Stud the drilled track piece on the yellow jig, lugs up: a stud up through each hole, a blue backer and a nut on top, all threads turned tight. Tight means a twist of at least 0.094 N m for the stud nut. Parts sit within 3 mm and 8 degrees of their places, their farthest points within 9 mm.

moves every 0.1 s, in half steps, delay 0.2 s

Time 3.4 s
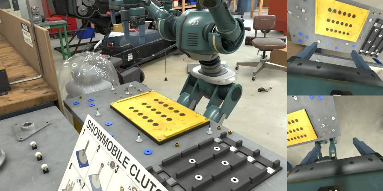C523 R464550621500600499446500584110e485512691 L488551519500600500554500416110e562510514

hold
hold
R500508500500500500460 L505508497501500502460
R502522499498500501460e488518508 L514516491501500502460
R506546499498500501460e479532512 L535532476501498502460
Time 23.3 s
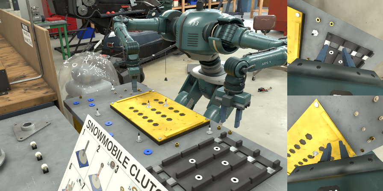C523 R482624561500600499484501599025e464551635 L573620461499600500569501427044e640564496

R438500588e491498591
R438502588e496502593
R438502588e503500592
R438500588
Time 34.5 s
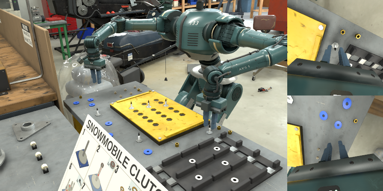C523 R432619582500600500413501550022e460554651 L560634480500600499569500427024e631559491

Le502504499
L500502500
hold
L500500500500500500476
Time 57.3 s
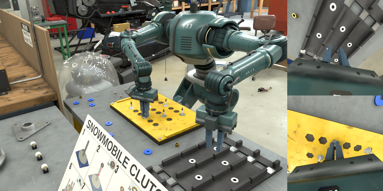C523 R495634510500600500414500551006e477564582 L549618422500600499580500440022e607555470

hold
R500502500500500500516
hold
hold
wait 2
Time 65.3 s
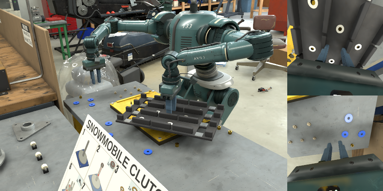C523 R431619582501600500419500441022e450556654 L521620490500600499454499411040e591550468

L464494591501538502500e421486512
L465494588500538500500e418484518
L471492577500534500500
L475492563500528500500
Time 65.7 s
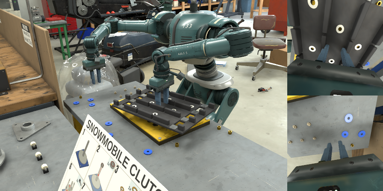C523 R431619582501600500419500441022e450556654 L513620509500600500430500428040e574547470

L484496539501516502500
L490498520501508502500
L496502506
L499504503
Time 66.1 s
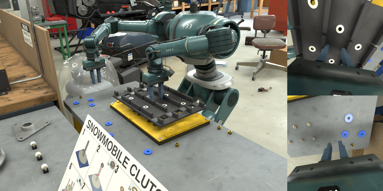C523 R431619582501600500419500441022e450556654 L507620523500600500417500444040e561546473

hold
hold
hold
hold
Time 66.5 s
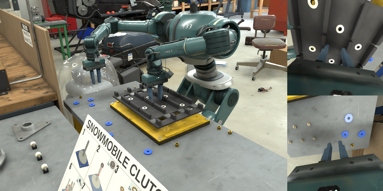C523 R431619582501600500419500441022e450556654 L507622524499600500416500445040e560547474

L503496501
L503500501497500499500
L501506502
L501510502
L501512502
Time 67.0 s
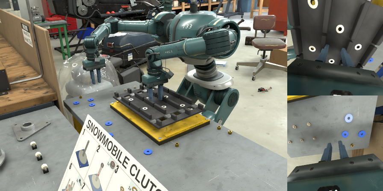C523 R431619582501600500419500441022e450556654 L507622524500600500416499445040e559547474

L503514501
L500518500
L500522500
L500520500
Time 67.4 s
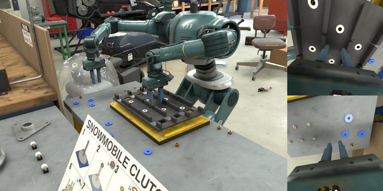C523 R431619582500600500419500441022e450556654 L507626524499600499416499445040e558549474

L500522500e494504501
L500524500
L501520502
L501514502
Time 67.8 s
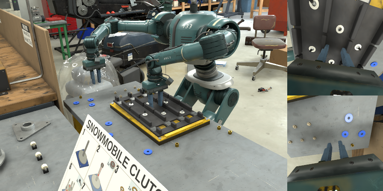C523 R431619582501600500419500441022e450556654 L507631524500600498416499445040e557551474

L502510499
L502508499
hold
hold
L502508499504500503490
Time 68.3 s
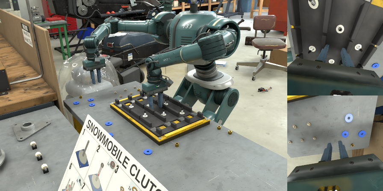C523 R431619582500600500419500441022e450556654 L507632524500600498416499445040e556551475

L502508499504500503490
hold
hold
hold
hold
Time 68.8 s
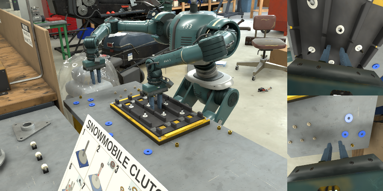C523 R431619582501600500419500441022e450556654 L507633523500600499416499445030e557552474

L500488500
L498474501500500500503
L488458497500496500500
L470452493500490500500
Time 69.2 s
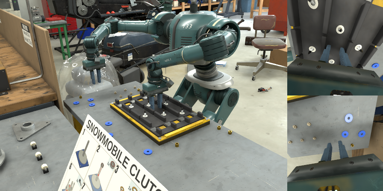C523 R431619582501600500419500441022e450556654 L507632524499600499416499445030e557552474

L440468482499482498500
L414486475500474500511e457496521
L398498469500468500500e443500530
L391500468500464500500
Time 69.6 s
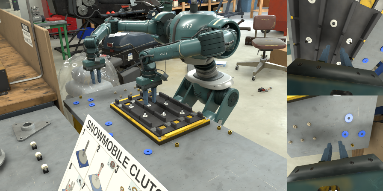C523 R431619582500600500419500441022e450556654 L498624521500600499422499437037e555548475

L391502468500464500500
L391502468499464503500
L392506466499464503500
L396514469498466501500e433522559
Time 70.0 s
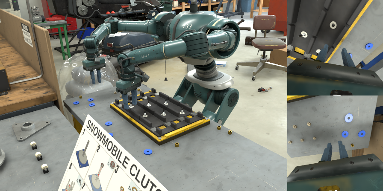C523 R431619582500600500419500441022e450556654 L476624515500600500441500420044e543550482

L414538475498474501500
L438558481498480501500
L467562487
L487548495499496503500
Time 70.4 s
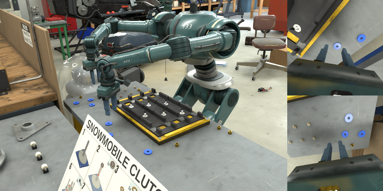C523 R431619582500600500419500441022e450556654 L456629509500600500460500409044e529556494

L497528499
L500512500
L499504498
hold
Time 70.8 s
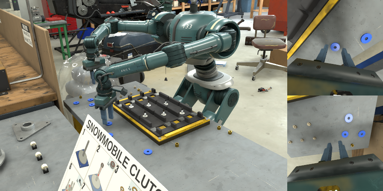C523 R431619582500600500419500441022e450556654 L453637508500600499463499407044e525563498

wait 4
L503504501
L503508501
L502512499
L500512500
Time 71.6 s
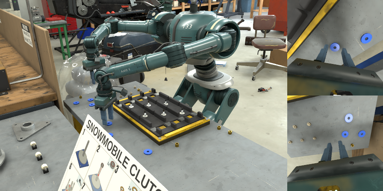C523 R431619582501600500419500441022e450556654 L453638508499600499463499407044e526564498

L500510500
L500506500
hold
hold
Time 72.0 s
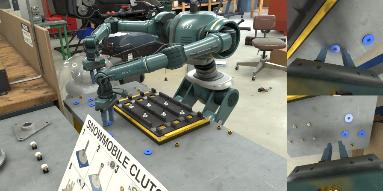C523 R431619582501600500419500441022e450556654 L454640508499600499463499407044e525565498

L500500500502500499460
L500500500502500499460
L500500500500500500460
L500500500500500500467
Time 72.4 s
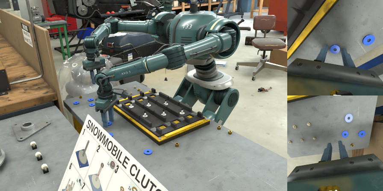C523 R431619582501600500419500441022e450556654 L454640508500600500463500407041e525565498

hold
hold
hold
hold
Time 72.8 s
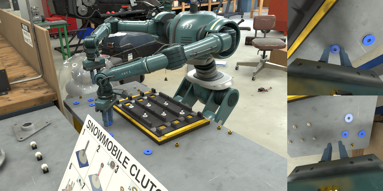C523 R431619582501600500419500441022e450556654 L454641508500600500463500407030e525565498

L503494501498498501500
L509484500
L527462500499492498500
L546444502499486498500e536448460
L566434503500480500500e552438446
L582436504502478499500e566440443
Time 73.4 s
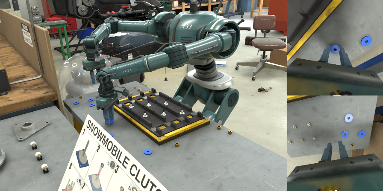C523 R431619582501600500419500441022e450556654 L456637508500600499465499406030e528562496

Re501496502 L589452505502474499500
L592474506501472497500
L592488506502474499500
L589498505502474499500
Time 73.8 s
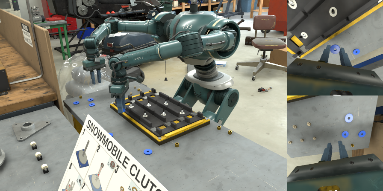C523 R431619582501600500419500441022e450556654 L472624509499600499480499402030e540550484

L575500503499478498500
L559500502499484498500
L537502502501490497500
L518502500502494499500
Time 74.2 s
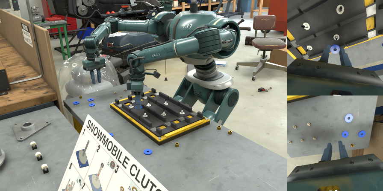C523 R431619582501600500419500441022e450555654 L490623510499600499499499400030e554547476

hold
L500502500
L500504500
hold
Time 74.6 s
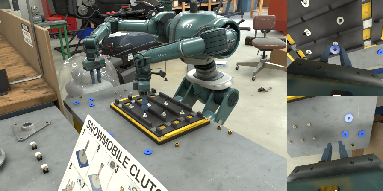C523 R431619582501600500419500441022e450555654 L495623510500600499504499400030e557547475

L500502500
hold
hold
hold
hold
